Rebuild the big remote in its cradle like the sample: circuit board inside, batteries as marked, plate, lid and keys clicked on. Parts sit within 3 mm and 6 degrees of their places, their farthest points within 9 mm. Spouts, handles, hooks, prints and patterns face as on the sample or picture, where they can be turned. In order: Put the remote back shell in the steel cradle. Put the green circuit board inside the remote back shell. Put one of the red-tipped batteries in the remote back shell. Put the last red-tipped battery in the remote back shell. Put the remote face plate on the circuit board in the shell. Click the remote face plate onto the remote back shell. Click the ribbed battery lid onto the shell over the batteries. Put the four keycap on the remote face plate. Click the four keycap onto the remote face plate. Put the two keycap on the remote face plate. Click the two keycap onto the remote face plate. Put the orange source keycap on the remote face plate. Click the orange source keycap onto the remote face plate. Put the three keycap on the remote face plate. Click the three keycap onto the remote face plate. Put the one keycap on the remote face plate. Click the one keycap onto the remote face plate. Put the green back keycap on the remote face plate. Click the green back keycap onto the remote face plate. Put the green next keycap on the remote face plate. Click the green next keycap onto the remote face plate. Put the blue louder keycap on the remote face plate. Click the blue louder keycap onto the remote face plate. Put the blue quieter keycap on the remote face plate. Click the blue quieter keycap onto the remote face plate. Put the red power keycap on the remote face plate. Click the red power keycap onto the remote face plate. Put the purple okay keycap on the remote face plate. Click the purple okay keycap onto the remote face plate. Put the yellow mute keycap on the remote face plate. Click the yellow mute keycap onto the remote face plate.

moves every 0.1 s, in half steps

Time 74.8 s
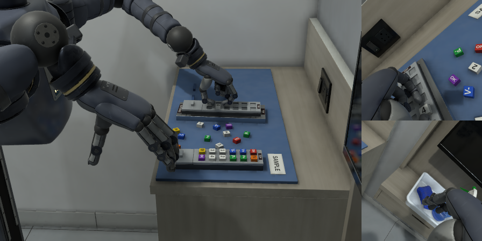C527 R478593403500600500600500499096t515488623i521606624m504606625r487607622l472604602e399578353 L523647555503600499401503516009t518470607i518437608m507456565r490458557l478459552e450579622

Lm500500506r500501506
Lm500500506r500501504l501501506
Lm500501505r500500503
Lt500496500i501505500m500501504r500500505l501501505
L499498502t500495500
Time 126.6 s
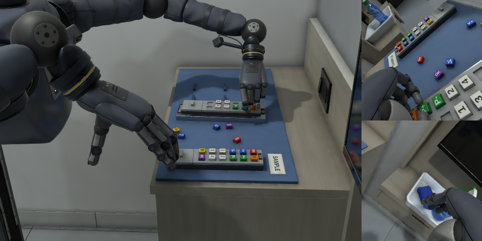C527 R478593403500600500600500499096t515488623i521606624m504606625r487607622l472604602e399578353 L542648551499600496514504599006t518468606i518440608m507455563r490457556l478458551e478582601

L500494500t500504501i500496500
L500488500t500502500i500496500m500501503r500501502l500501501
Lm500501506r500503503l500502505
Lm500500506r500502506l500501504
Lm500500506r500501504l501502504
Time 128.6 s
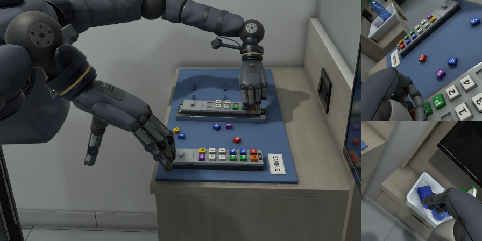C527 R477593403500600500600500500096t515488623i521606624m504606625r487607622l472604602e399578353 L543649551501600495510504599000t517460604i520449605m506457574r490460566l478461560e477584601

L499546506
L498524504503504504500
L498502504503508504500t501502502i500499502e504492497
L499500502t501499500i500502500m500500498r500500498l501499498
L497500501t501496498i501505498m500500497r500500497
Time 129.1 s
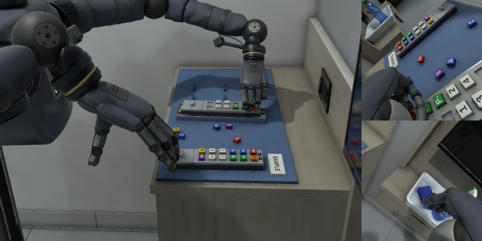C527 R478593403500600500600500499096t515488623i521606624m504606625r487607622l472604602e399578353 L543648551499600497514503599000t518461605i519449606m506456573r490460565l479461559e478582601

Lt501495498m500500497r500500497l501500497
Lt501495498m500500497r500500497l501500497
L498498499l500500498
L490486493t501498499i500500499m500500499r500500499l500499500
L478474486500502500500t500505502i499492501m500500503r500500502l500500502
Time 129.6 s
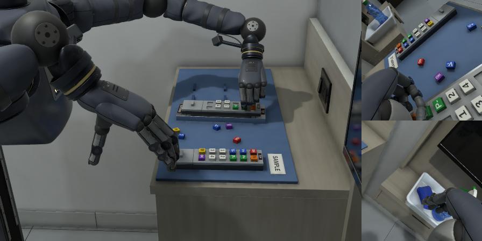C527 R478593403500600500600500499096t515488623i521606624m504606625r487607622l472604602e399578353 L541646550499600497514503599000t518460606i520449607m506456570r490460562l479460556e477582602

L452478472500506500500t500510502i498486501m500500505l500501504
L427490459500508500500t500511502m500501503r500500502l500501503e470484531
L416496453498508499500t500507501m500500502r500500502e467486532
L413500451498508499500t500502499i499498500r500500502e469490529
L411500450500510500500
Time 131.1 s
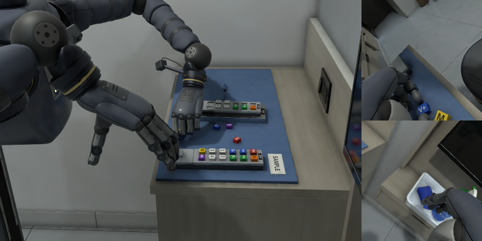C527 R478593403500600500600500499096t515488623i521606624m504606625r487607622l472604602e399578353 L496655525499600497531503595010t518471606i518435608m506457574r490460566l479461559e468582611

hold
Lt500496500i501504500
Lt500495500i501505500
L501500498i501505500
Li500505500
Li500505500
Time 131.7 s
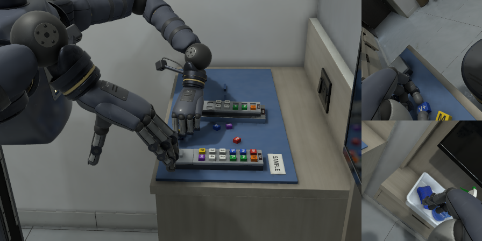C527 R478593403500600500600500499096t515488623i521606624m504606625r487607622l472604602e399578353 L496655525499600497531503595003t518467607i518440608m506457574r490460566l479461559e468582611

Lt500501499i500502499
Lt501498498i501503498m500500497r500499498l500499498
Lt500498498r500500497l501500497
L499498502500498500500t500495498i500504498m500500497r500500497l501500497
L499480502500490500500t500495498i501505498m500500497r500500497l501500498
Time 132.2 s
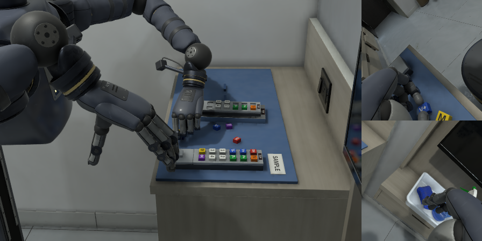C527 R478593403500600500600500499096t515488623i521606624m504606625r487607622l472604602e399578353 L496655525499600497531503595003t518467606i518441608m506457571r490460563l479461557e468582611

L504458502500480500500t500494497i501506497m500500497r500500497l500500498
L517444511500460500500i501507497m500500497r500500497l500500498e468468526
L534442525500440500500e454466532
L553462542500430500500t500493497m500500497r500499497l501499498e452476531
L566486551498428499500e462486520
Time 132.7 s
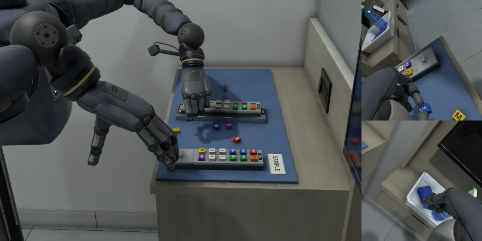C527 R478593403500600500600500499096t515488623i521606624m504606625r487607622l472604602e399578353 L503643530500600497489503599003t518467607i518441608m506456567r491460559l479460554e458575617

L573498555500428500500m500500497l500499498e471488516
L575500556500428500500e482488508
L573498555500428500500m500499498r499499498
L573498555500428500500l500499499
L573500555501428498500
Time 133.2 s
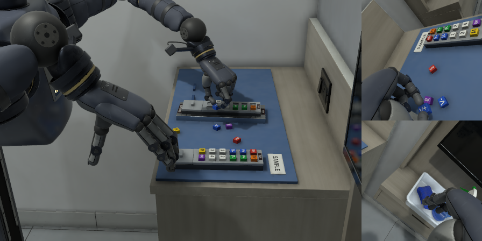C527 R478593403500600500600500499096t515488623i521606624m504606625r487607622l472604602e400579353 L523643545502600497429503570003t517467607i518441608m506456563r490459557l479459552e454572620

L573502555501428498500
L573502555500428500500m500499499r500498499
L568504550500434500500
L549514535503452499500
L529524522503472499500
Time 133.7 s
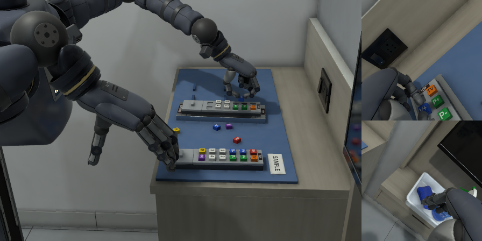C527 R478593403500600500600500499096t515488623i521606624m504606625r487607622l472604602e400579353 L541644558503600499402504518004t517467607i518441608m506455562r490457556l478458551e459574617

L513518509
hold
L500500500500500500500
hold
hold
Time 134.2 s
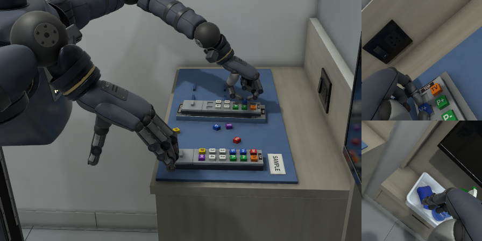C527 R478593403500600500600500499096t515488623i521606624m504606625r487607622l472604602e400579353 L543646560503600499401504514004t517467607i518441608m506455562r490457556l478458551e460575616

L500504500500496500500
L498506499500492500500e507496495
L498510499
L500510500
L499510502
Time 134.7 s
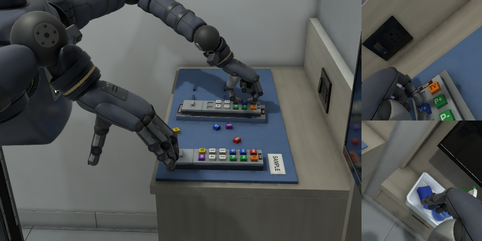C527 R478593403500600500600500499096t515488623i521606624m504606625r487607622l472604602e400578353 L543648560504600499401504510004t517467607i518441608m506455562r490457556l478458551e461575616

hold
hold
L500502500t501497499i501504498
Lt500500501i500501500
Lt500502500i500498500
L500500500t500503501i500497500
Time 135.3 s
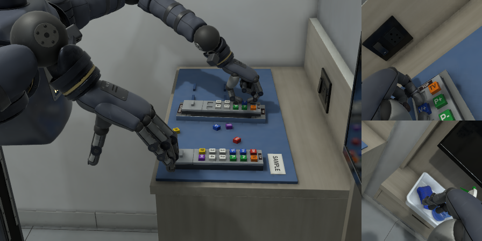C527 R478593403500600500600500499096t515488623i521606624m504606625r487607622l472604602e400578353 L543648560503600499401504510006t517468607i518441608m506455562r490457556l478458551e461575616

L499494502t500504500i500496500
L499488502t500501500i499496500m500501503r500502502l500501502
L498490499m500501506r500501504l501503503
Lt500499499r500502507l500502505
Li500500499m500500506l500501503
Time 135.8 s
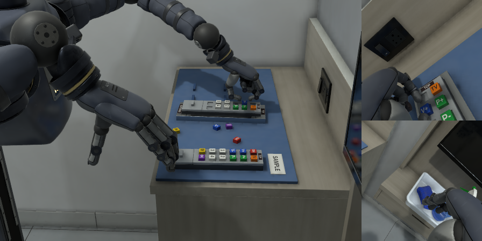C527 R478593403500600500600500499096t515488623i521606624m504606625r487607622l472604602e400578353 L543647560503600499401503510009t517470607i517436608m506456568r490459561l478461555e461575616

Lm500500505r500500504l500500502
Lt500496500i500505500m500501505r500501504l501500504
L502500501t500495500
L501502503i500505500
Li501506499
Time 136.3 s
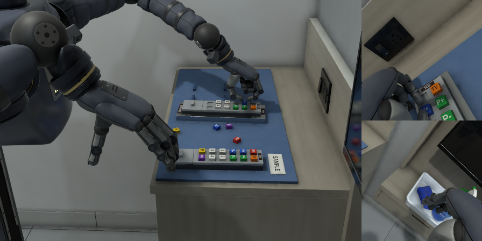C527 R478593403500600500600500499096t515488623i521606624m504606625r487607622l472604602e400578353 L543647560503600499401503510001t517465606i518441608m506457574r490460566l479461560e461575616

Li501506500
L500502500t500499500
L500506500t500498500i500505500
L500512500t500497500
L498520499t500497500
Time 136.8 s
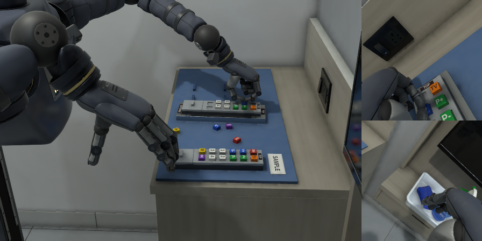C527 R478593403500600500600500499096t515488623i521606624m504606625r487607622l472604602e400578353 L543648560504600499401504510000t517462606i519449607m506457574r490460566l479461560e461575616

L496528500t500496500
L496538503501498503500
L496546503i500500501
L496552503503498504500
hold
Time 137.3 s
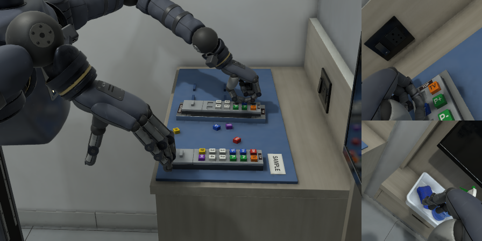C527 R477593403501600500600499500096t515488623i521606624m504606625r487607622l472604602e399578353 L543649560506600499401506509000t517460604i520448605m506457574r490460566l479461560e461576616

L496546503
L499524502501502507500t501502502i499499502
L499502502t501500501i500501501m500500498r500499498l500500498
L500498500t502497500i501503500m500500497r500500497
L499498502m500500497r500500497l501500497
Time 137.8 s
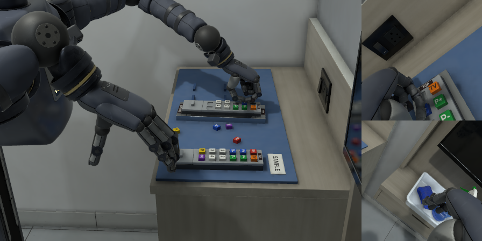C527 R478593403500600500600500499096t515488623i521606624m504606625r487607622l472604602e400579353 L543648560503600499401503510000t518460605i520449606m506457572r490460564l479461558e461576616

Lt501496499i500503499m500500497r500500497
Lt501496498i500504498m500500497r500500497l501499497
L500498500500502500500l500500498
L497486496500504500500t500500499i500500499m500501500r499500500l501500500e497488501
L490474488500510500500t500506501i499491501m500500502r500500502l500500502e494484503
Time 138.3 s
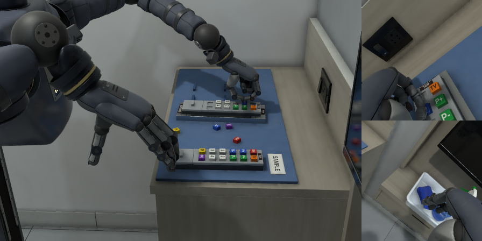C527 R478593403500600500600500499096t515488623i521606624m504606625r487607622l472604602e400579353 L542646559503600499401503512000t518461605i519448606m507457569r490460561l479461555e461575616

L475478471501524498500t500511502i498486502m500499504l500501503e490486506
L458490455500538500500t500511503i498487502r500500502l500500502
L447500447500546500500m500500502r500500502l500500502
L445506441500548500500t500502500m500500502r500500502l500500502
L444508439500550500500r500500502
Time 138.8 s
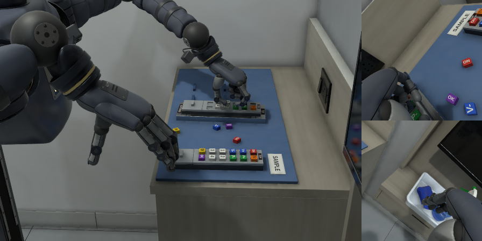C527 R478593403500600500600500499096t515488623i521606624m504606625r487607622l472604602e399578353 L530645546503600499412504548012t518472607i517434608m507456573r490460565l479461559e458573618

L445514441499550502500t500500499
L456530454499548502500
L471544469500542500500
L486546484500526500500
L494536494500512500500e515504490
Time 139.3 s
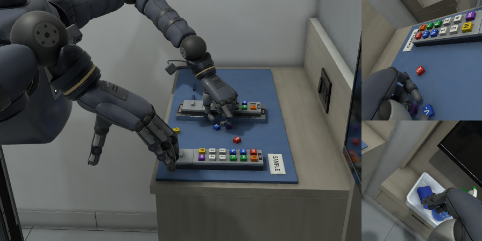C527 R478593403500600500600500499096t515488623i521606624m504606625r487607622l472604602e399578353 L521654537502600498434503575012t518472607i517434608m507456574r490460566l479461559e461575616

L498520499e506500497
hold
hold
hold
Lt500496500i501505500
L500500500500498500500t500495500i501506500
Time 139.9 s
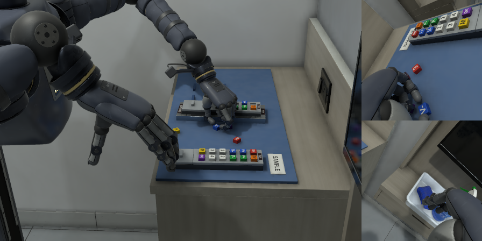C527 R478593403500600500600500499096t515488623i521606624m504606625r487607622l472604602e400578353 L521655537502600498435503576009t518470607i518436608m507456574r490460566l479461559e462575615

Li501506500
Li501506500
L500500500t500503499i500501499
Lt500500499i500503498m500500499r500499499l500500499
Lt500498498i500503497m500500497r500499498l500499498
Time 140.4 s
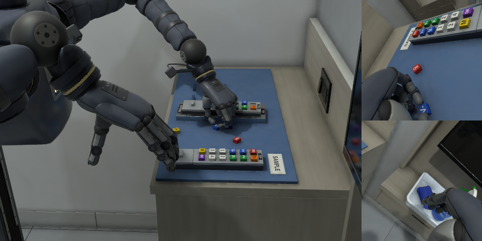C527 R478593403500600500600500499096t515488623i521606624m504606625r487607622l472604602e399578353 L521655537503600498434503575006t517469606i518441608m507456573r490460565l479461559e462575615

L500498500t501496498i501504498r500500497l501500497
L500480500500508500500t500495498i501506498m500500497r500500497l501499497
L503462504500516500500i501507497m500500497r500500497
L510456515500526500500t500495498m500500497r500500497l500500498e486492509
L516460525500536500500t500495497i501508496m500500497r500500497l500500498e489516508
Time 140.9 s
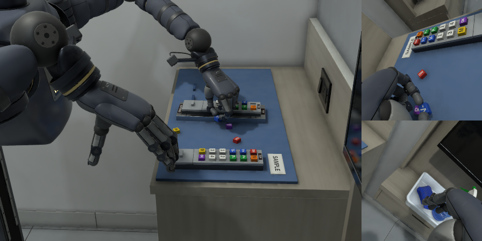C527 R478593403500600500600500499096t515488623i521606624m504606625r487607622l472604602e400578353 L523648539502600498446503584005t518468607i518441608m507456568r490460560l479460555e460573616

L522464532499542502500e492528507
L534472547499550502500m500500497r500499497l500499498e505534496
L543484564500560500500e522536484
L549492569500564500500m500500497l500499498e543524471
L547498568500564500500m500499498r499499499
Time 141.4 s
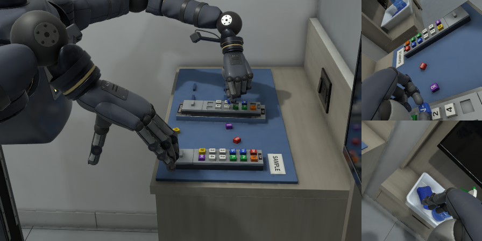C527 R478593403500600500600500499096t515488623i521606624m504606625r487607622l472604602e399578353 L533643554500600497494503600005t518468607i518441608m507456564r491459557l478459552e464581614

L534512550500548500500
L517524527500526500500
L505522512501512498500m500500499r500499499l500499499
L502508505
L502502501503500499500
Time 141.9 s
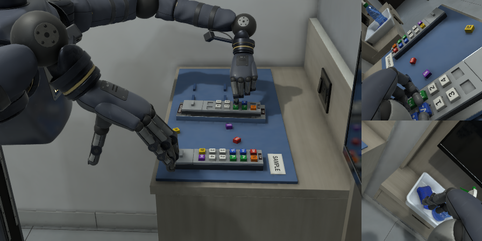C527 R478593403500600500600500499096t515488623i521606624m504606625r487607622l472604602e399578353 L537646560500600496513504599005t518468607i518441608m507455562r490457556l478458551e471584608

hold
L500500500
L500502500
L500506500
L500510500
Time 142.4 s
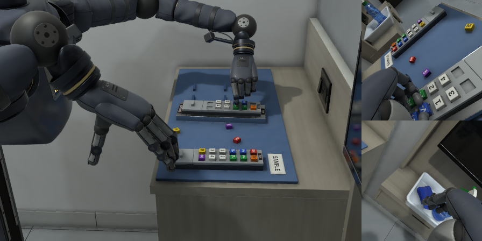C527 R478593403500600500600500499096t515488623i521606624m504606625r487607622l472604602e399578353 L537647559500600497513503599005t518468607i518441608m507455562r490457556l478458551e471584608

L500512500
L500508500
hold
hold
Li501506497
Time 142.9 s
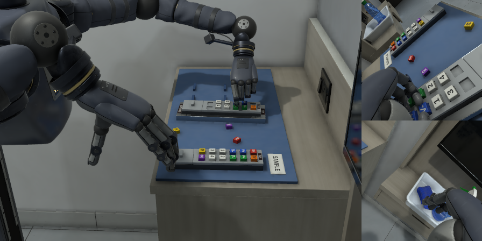C527 R478593403500600500600500499096t515488623i521606624m504606625r487607622l472604602e399578353 L537648559500600497513503599005t518468607i518441608m507455562r490457556l478458551e471585608

L500502500t500498499i501503499
Lt500501500i500499500
L500500500t500502500i500498500
L500494500t500504501i499497500
L500490500t500503500i499497500
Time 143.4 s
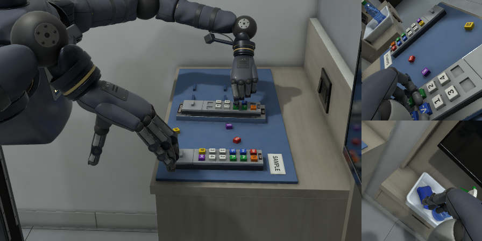C527 R478593403500600500600500499096t515488623i521606624m504606625r487607622l472604602e399578353 L537647559500600497513503599009t518471607i518438608m507455562r490457556l478458551e471585608

L500490500t500501500i500497500m500501503r500501502l500501502
Li500498500m500501506r500501504l500501503
Lm500500507r500503505l501502506
Lm500500506r500501506l501501503
Lt499495500i500505500m499500506r500501506l501502505
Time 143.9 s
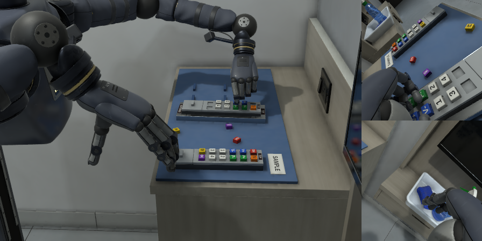C527 R478593403500600500600500499096t515488623i521606624m504606625r487607622l472604602e399578353 L537647559500600497513503599010t518471607i518436608m507456571r490460563l479460556e471584608

L500502500t499494500
L502502501i501506500
Li501506499m500500501l500500501
Li501506499
L500502500t500499500i500505500
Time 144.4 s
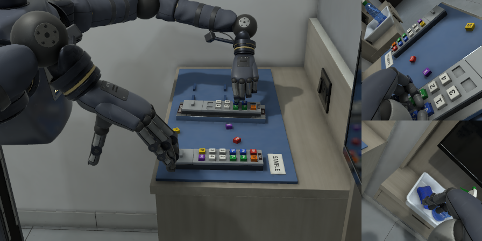C527 R478593403500600500600500499096t515488623i521606624m504606625r487607622l472604602e399578353 L537647560500600497513503599000t517465607i519445608m506457574r490460566l479461559e471584608

L500506500t500498500i500505500
L500512500t500497500
L499518502t500496499
L499528502500498500500t500496500
L498538504
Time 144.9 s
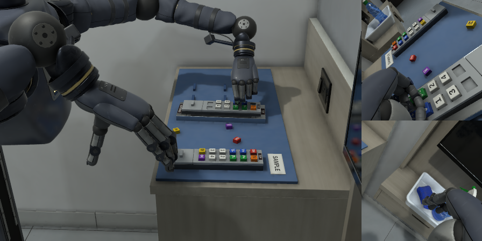C527 R477593403500600500600500499096t515488623i521606624m504606625r487607622l472604602e399578353 L538648559501600496512504599000t517460605i520450606m506457574r490460566l479461559e471585607

L497544505501498503500t501498501
L499550506e506510494
Le502510496
L497544505
L498524504503502504500t501502502i499497503
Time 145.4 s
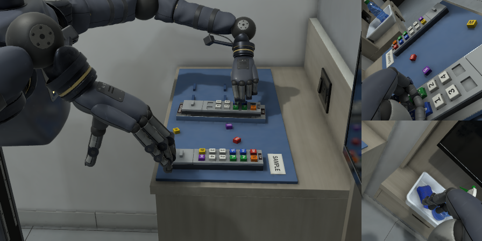C527 R477593402500600500600500499096t515488623i521606624m504606625r487607622l472604602e399579353 L538649559501600496511504599000t517460604i520449605m506456574r490460566l479461559e471585607

L496502503503504504500t501500501i500499502m500500499r500499499l500500499
L496498503t501498500i500502500m500500497r500500497l501500497
L497498501500502500500t501496499i500503499
Li501504499m500500497r500500497l501499497
Lt501496499m500500497r500500497l501499497
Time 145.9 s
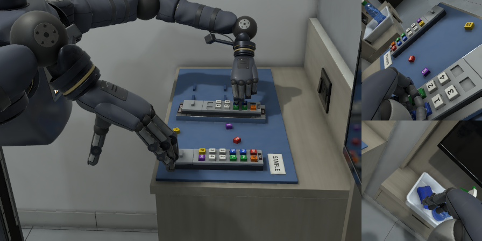C527 R478593403500600500600500499096t515488623i521606624m504606625r487607622l472604602e400579353 L537648559499600496513504599000t518460605i520449606m506456570r490460562l479461556e471585607

L501498498l500500498
L500482491500506500500t500499499i499499499m500501500r499500500l501500500
L498468478500516500500t500506502i498491501m500500503r500500502l500500503
L494474447500530500500t500511501i498486501m500500505e528486472
L491488416500544500500t500511501i498488501m500500502r500500502l500501503e546492452
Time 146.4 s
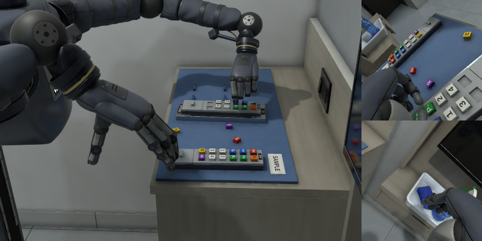C527 R478593403500600500600500499096t515488623i521606624m504606625r487607622l472604602e400578353 L536643551499600496529504596005t518468606i518439607m506457573r490460563l479461557e475583605

L490498400500550500500m500500502r500500502l500500502e554500438
L489504397500552500500r500500502l500500502e554506429
L488504396500554500500r500500502e555506418
L487508400500554500500e552508412
L490528413500550500500e543516412
